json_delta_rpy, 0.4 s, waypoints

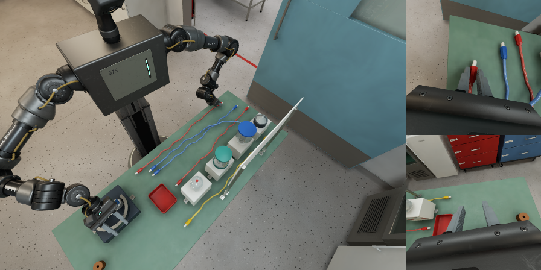R 546 -364 238, 73 17 -67, 23 -97 0, 40. L 209 513 23, 17 63 -76, 98 -11 14, 16. Base. Camera 767 -183 1077, -35 36 -87, 64 77 6

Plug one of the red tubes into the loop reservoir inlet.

{"right": {"position": {"x": -0.2, "y": -0.1, "z": 0.4}}, "left": {"position": {"x": 28.1, "y": -22.6, "z": 49.4}, "rotation": {"roll": -3.3, "pitch": 2.2, "yaw": -10.5}, "grip": 0.00}, "base": {"forward": -0.1, "left": 0.0, "turn_left": 0.0}}
